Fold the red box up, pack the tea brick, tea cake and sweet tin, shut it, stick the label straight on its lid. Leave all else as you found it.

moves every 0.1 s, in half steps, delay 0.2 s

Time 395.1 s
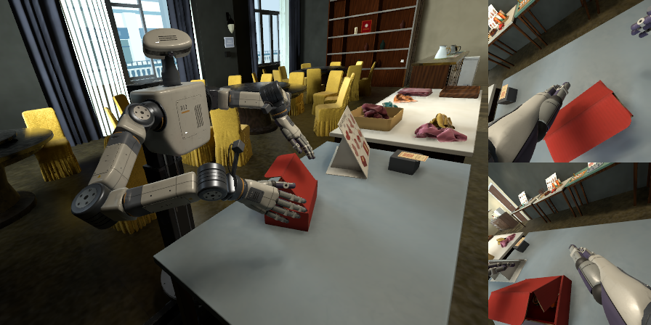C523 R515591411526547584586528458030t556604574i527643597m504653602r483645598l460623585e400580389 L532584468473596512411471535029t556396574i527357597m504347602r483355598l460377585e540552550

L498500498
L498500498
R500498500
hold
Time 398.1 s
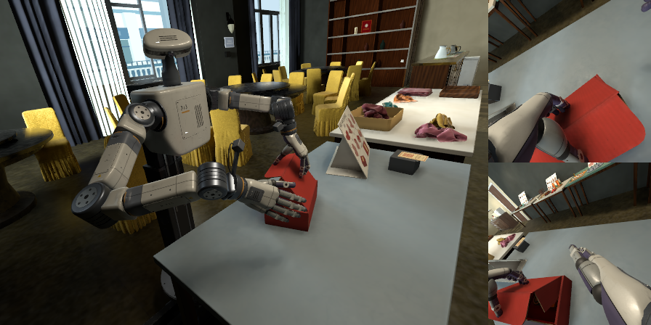C523 R515590411526547584586528458030t556604574i527643597m504653602r483645598l460623585e400580389 L536600466464592515415461534090t515505625i521399626m504400626r488401622l472401605e539557550

L489512506493500481500m500503500
L489512504493500481500
L487512504491500480500
L487512504492500478500
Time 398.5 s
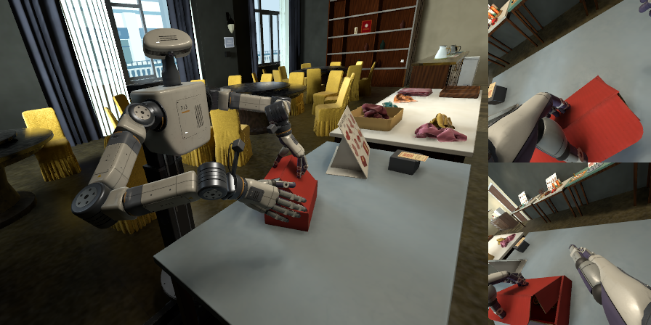C523 R515590411526547584586528458030t556604574i527643597m504653602r483645598l460623585e400580389 L535601467471595512412469535084t515502626i521401626m504403626r488405622l472404607e540557552

L489512506492500478500
L489514506492500478500
L489518506489500472500
L487522504488500467500
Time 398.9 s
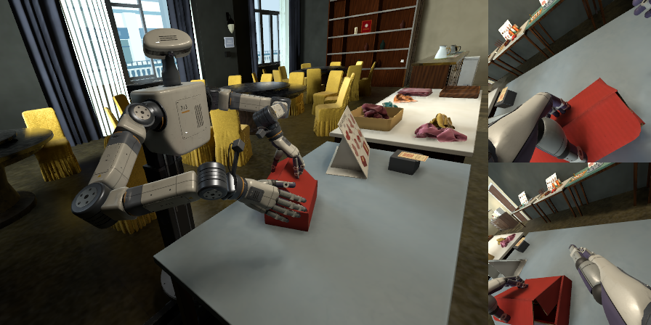C523 R515590411526547584586528458030t556604574i527643597m504653602r483645598l460623585e400580389 L532604467488599505408487536081t515500626i521403627m504405625r488405622l472405607e540559554

L487520504486500465500e496514497
L487520504486500463500e497512493
L491514503489500472500
hold
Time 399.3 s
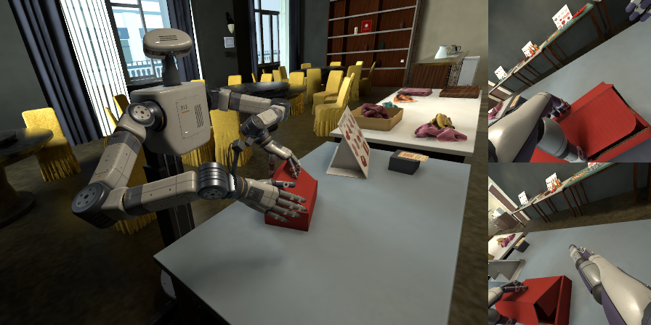C523 R515590411526547584586528458030t556604574i527643597m504653602r483645598l460623585e400580389 L531608468511599496408512536081t515500626i521403627m504404625r488405622l472405607e539562554

hold
hold
L500500500
L500502500498500498500
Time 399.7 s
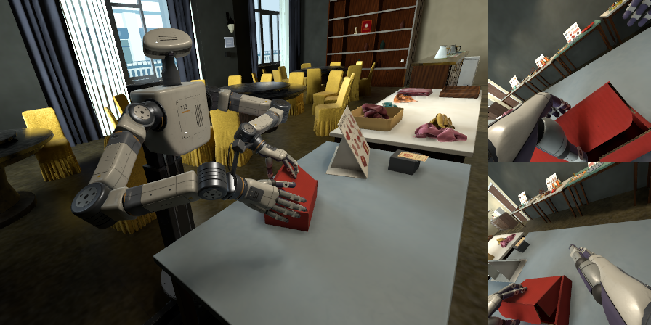C523 R515590411526547584586528458030t556604574i527643597m504653602r483645598l460623585e400580389 L530609468523597492410525535081t515500626i521403627m504404625r488405622l472405607e539563553

R504500501 L498508502494500489500
L497512504491502480500
L495512505492502478500
L493510503492500478500t500498500
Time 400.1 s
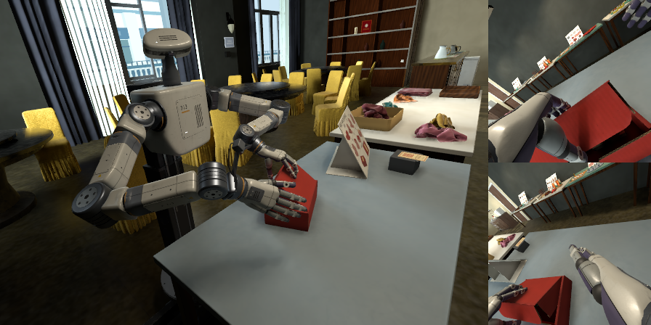C523 R515590412526547584586528458030t556604574i527643597m504653602r483645598l460623585e400580389 L530610469528595489411530535082t515500626i521403627m504404625r488405622l472405607e538564553

L491508503492500478500t500497500i500501500
L493508503491500480500t500496500i500502500m500502500r500502500
R500500500 L493508503490500478500t500495500i500503500e495508485
L491508503490500476500t500494500i500505500m500504500
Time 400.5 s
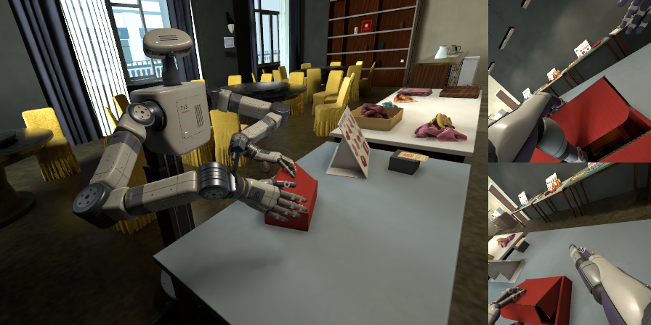C523 R515590412526547584586528458030t556604574i527643597m504653602r483645598l460623585e401580389 L529611469543589483418546533081t515499626i521402627m504403625r488405621l472405607e537567552

L491508503490500476500t500493500i500506500m500505500r500503500l500501500
L493508503492500478500t500493500i500507500m500506500r500504500l500502501
L496504501t500492500i500507500m500507500r500504500l500503501
Lt500491500i500508501m500507500r500505500
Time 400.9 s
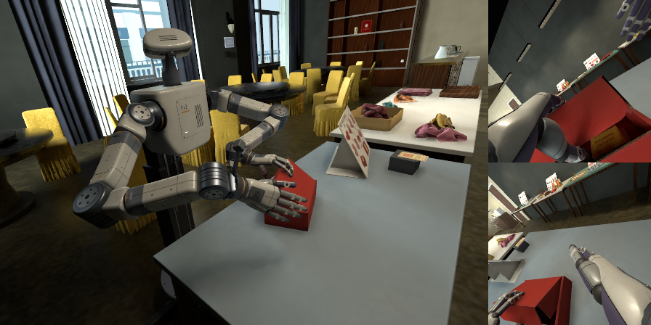C523 R515590412526547584586528458030t556604574i527643597m504653602r483645598l460623585e401580389 L528613469557579477427562529074t515494626i521406626m504406625r488406621l472406607e536569549

Lt500488500i500509501m500508500r500505500l501504501
Lt500487499i500510500
Lt500486499i500510500m500508500r500505500l500501501
Lt500484499i500511500m500509500r500505500l500501501
Lt500482498i500514500m500511499r500506500l500503501
L498502500500498502500t500488499i500509500m500507499r500504500l500502501
